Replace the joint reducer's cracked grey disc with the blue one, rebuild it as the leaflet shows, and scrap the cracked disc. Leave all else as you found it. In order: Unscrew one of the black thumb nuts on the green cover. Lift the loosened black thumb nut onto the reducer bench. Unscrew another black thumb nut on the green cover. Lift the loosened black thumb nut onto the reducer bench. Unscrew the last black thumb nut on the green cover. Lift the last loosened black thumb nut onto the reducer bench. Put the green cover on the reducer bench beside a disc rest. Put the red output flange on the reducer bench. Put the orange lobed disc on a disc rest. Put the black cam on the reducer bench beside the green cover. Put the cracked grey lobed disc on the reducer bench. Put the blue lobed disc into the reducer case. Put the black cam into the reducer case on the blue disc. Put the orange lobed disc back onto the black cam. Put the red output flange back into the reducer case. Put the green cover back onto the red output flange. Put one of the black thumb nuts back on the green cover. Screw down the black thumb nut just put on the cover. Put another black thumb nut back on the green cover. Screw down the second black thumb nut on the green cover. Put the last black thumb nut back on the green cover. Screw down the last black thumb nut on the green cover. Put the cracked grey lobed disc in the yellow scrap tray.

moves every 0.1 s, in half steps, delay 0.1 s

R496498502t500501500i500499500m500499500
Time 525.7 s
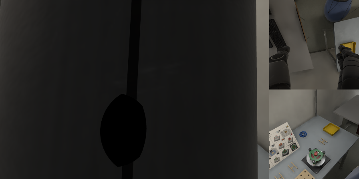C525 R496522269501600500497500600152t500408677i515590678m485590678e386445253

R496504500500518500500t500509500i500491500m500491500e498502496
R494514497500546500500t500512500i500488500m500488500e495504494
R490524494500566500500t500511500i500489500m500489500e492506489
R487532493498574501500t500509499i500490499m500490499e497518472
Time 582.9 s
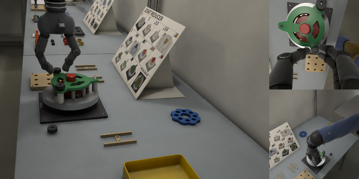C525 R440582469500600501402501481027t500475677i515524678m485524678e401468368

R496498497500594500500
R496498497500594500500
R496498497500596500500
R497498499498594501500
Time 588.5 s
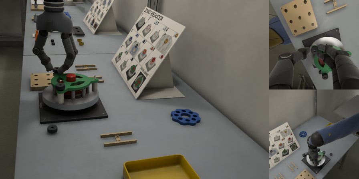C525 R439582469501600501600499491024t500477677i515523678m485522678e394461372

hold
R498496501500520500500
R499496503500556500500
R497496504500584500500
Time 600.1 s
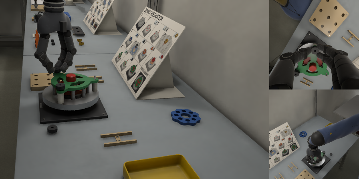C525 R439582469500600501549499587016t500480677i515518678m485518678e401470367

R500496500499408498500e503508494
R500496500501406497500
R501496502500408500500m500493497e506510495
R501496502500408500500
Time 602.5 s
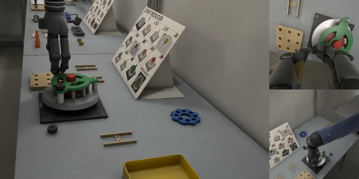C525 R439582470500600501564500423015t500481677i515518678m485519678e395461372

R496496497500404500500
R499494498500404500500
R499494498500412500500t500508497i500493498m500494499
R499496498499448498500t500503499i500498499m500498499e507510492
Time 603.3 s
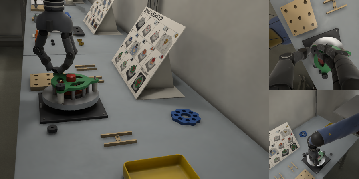C525 R439582469501600500600499491021t500477678i515520679m485521678e395462371

R496496502500500500500t500495499i500505500
Rt500497499m500502500
R498498501500506500500
R498498501500540500500i500500499
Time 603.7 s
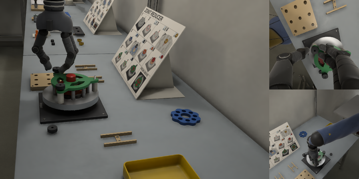C525 R439581469501600500599499489028t500474677i515525679m485524678e395462371

R496498502500578500500
R496496502500592500500
R499496503500594500500t500501500
R499498503500594500500
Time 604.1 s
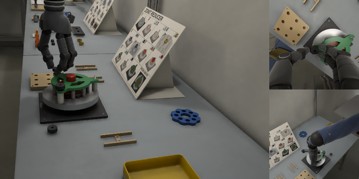C525 R439581470500600501573500431028t500474677i515524678m485524678e397463371

R499498503500596500500
R498498501499594498500
R498498501499594498500
R499496503500594500500
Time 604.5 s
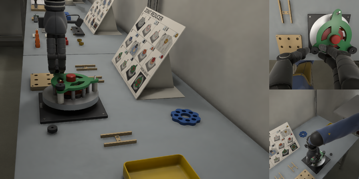C525 R439582470501600500508500400027t500475677i515524678m485524678e398465370

R500496500500594500500
R500498500500594500500
R500498500500594500500e514518488
R499498498500592500500
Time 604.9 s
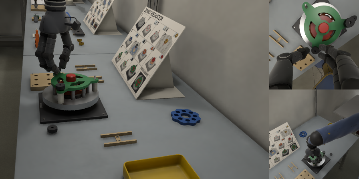C525 R440581470500600501440501420027t500475677i515524678m485524678e400467369

R499498498500592500500
R497496499500594500500
R497496499500596500500
R496498497498596501500
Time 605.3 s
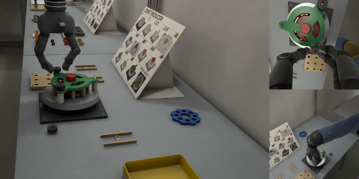C525 R440581469500600501402501480027t500475677i515524678m485524678e401469368

R496498497498594501500
R497498499500594500500
R497498499500594500500
R496498497500592500500
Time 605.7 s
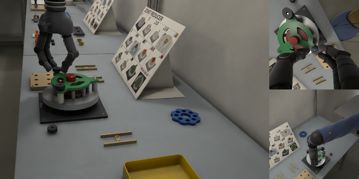C525 R440582469500600501414500551027t500475677i515524678m485524678e402470367

R495498498500592500500
R496496500500594500500e511516492
R496496500500596500500
R496498500500594500500
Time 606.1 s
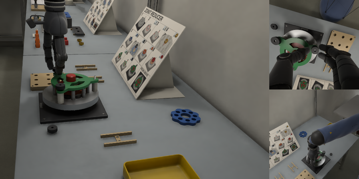C525 R440582469501600501469499595027t500475677i515524678m485524678e403472365

R496498500498594501500
R494498501498596501500
R494498501500594500500
R496498500500594500500
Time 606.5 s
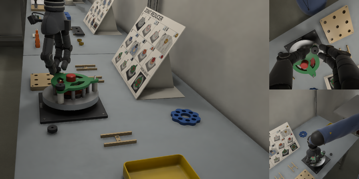C525 R439582469501600501540499592027t500475677i515524678m485524678e404473365

R496496502500594500500t500505500i500496500m500495500
R496496505500594500500
R495498503500592500500t500505500e510516493
R496498502500560500500t500501500i500496500m500495500
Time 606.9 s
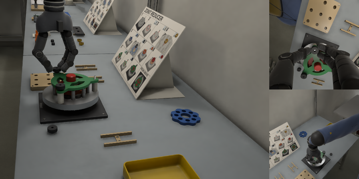C525 R439582469500600501590499543020t500479677i515521678m485520678e405474365

Ri500500501m500495500
R498496501500472500500t500504499i500499500m500498499e488490499
R497498499500430500500t500508497i500497499m500497498
R497496499501410497500t500511496i500495498m500496498
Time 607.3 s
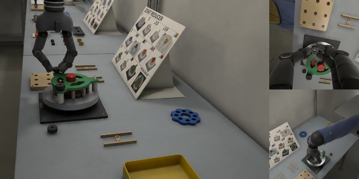C525 R439582469500600500582500557018t500479677i515520678m485519678e403472366

R500496500502406499500i500494498m500494498
R500496500500410500500i500494498
R500496500500410500500t500510497m500493498
R500496500500408500500i500494498
